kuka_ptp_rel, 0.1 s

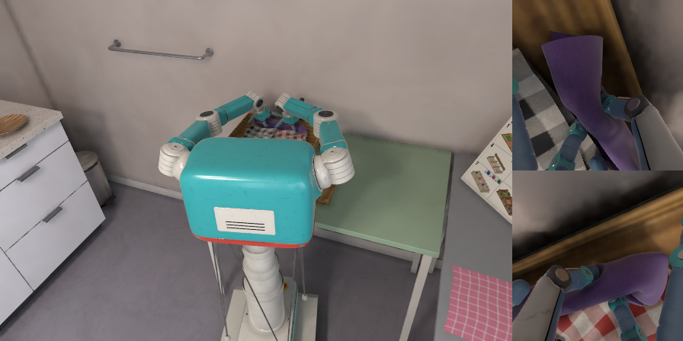R joints 87 13 -73 43 56 -70 -133, 690 -73 52, 51 -13 -85, -86 -14 -50, 7, tips 0 -8 123, 93 0 111, 0 12 122, -93 0 111. L joints 84 14 -65 34 65 -57 -135, 721 70 50, 51 -14 -85, 86 14 49, 7, tips 0 8 123, 94 0 110, 0 -13 123, -93 0 111. Torso joints 371. Base. Camera -948 -263 1095, 76 19 -62, 17 -98 -9

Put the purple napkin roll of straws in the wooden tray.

R: PTP_REL {A1 -0.21, A2 0.02, A3 -0.06, A4 -0.01, A5 -0.11, A6 0.19, A7 0.03}
R: GRIP(5.7)
L: PTP_REL {A1 -0.02, A2 -0.58, A3 0.12, A4 -1.20, A5 0.13, A6 0.42, A7 -0.67}
L: GRIP(4.5)
